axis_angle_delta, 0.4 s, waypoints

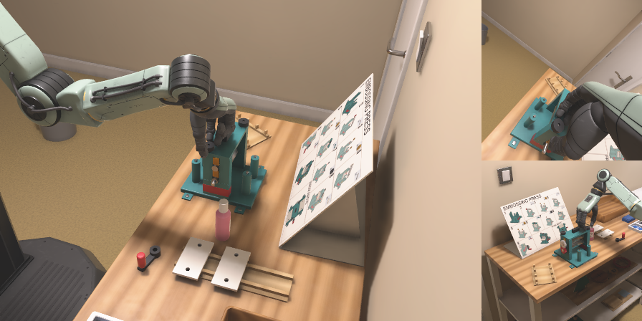R 635 123 169, 1 1 -100, 4 100 1, 36, tips 19 26 149, 31 86 150, 7 78 148, -13 49 80. Camera 938 -665 774, -22 76 -61, 95 31 5

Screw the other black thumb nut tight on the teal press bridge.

position: -0.3 0.5 -0.2; rotation: -0.03 0.12 0.99 5.4; gripper: 4.3; thumb: 0.0 0.0 0.0; index: 0.0 0.0 0.0; middle: 0.1 1.5 0.3; ring: 0.0 0.0 -0.1
